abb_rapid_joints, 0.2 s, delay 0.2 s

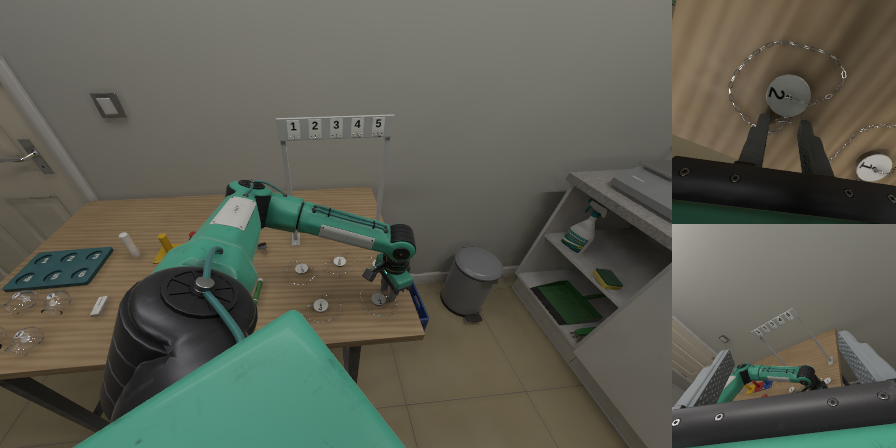R joints 71 40 -27 112 -77 56 20, 546 -100 629, 29 96 -7, 85 -29 -43, 110. L joints 58 59 -81 103 69 -77 30, 529 352 19, 0 2 -100, 25 97 2, 30. Torso joints 679. Camera 108 68 680, 48 61 -63, 78 -62 0
T_ROB_R: MoveAbsJ [71.1,39.9,-27.1,112.2,-76.7,56.1,20.4], vmax, fine, tool0;
T_ROB_R: g_MoveTo 110.0;
T_ROB_L: MoveAbsJ [58.4,59.5,-80.8,103.1,69.1,-77.0,30.2], vmax, fine, tool0;
T_ROB_L: g_MoveTo 29.9;
Set_torso [678.6];

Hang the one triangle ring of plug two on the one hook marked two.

T_ROB_L: MoveAbsJ [57.8,59.8,-80.6,103.0,69.3,-75.6,29.8], vmax, fine, tool0;
